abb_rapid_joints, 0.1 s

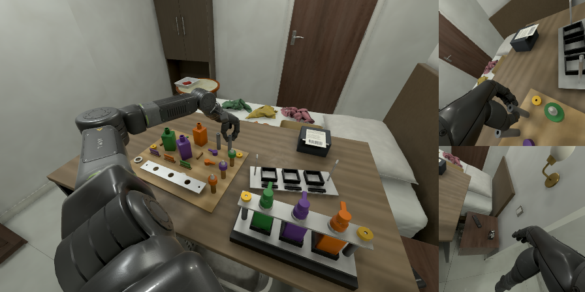R joints 15 119 16 121 108 -67 38, 363 -334 1191, 0 0 -100, 100 0 0, 96, tips 15 -12 123, 21 106 124, 4 106 125, -13 107 122, -28 104 102. L joints 24 87 -24 87 90 -50 -6, 453 558 938, 0 1 -100, -100 5 0, 10, tips 15 -34 124, 24 -58 125, 6 -59 125, -10 -41 58, -21 -41 53. Torso joints 290. Base. Head 54 37. Camera 62 71 1393, 44 64 -62, 81 -59 -3
T_ROB_R: MoveAbsJ [14.6,118.9,16.0,121.0,107.9,-67.5,37.7], vmax, fine, tool0;
T_ROB_R: g_MoveTo 96.0;
T_ROB_R: Set_thumb [15.0,-12.0,123.1];
T_ROB_R: Set_index [21.1,105.6,124.2];
T_ROB_R: Set_middle [4.0,106.3,125.3];
T_ROB_R: Set_ring [-12.5,106.7,121.6];
T_ROB_R: Set_little [-28.1,104.4,102.2];
T_ROB_L: MoveAbsJ [23.8,86.8,-24.5,87.3,90.1,-50.1,-5.5], vmax, fine, tool0;
T_ROB_L: g_MoveTo 9.7;
T_ROB_L: Set_thumb [15.4,-33.6,124.1];
T_ROB_L: Set_index [23.6,-57.8,125.0];
T_ROB_L: Set_middle [6.1,-58.7,125.1];
T_ROB_L: Set_ring [-9.6,-41.0,58.0];
T_ROB_L: Set_little [-21.5,-40.7,52.6];
Set_torso [290.5];
Set_base [0.0,0.0,0.0];
Set_head [54.0,37.1];

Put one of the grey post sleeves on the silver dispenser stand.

T_ROB_L: MoveAbsJ [26.5,87.6,-22.5,87.9,90.4,-54.7,-5.0], vmax, fine, tool0;
T_ROB_L: g_MoveTo 0.0;
T_ROB_L: Set_thumb [16.1,-40.9,122.0];
T_ROB_L: Set_index [23.0,-54.6,124.3];
T_ROB_L: Set_middle [6.0,-55.3,123.6];
T_ROB_L: Set_ring [-10.6,-42.0,57.0];
T_ROB_L: Set_little [-21.2,-40.8,52.3];
Set_base [0.1,0.0,0.0];
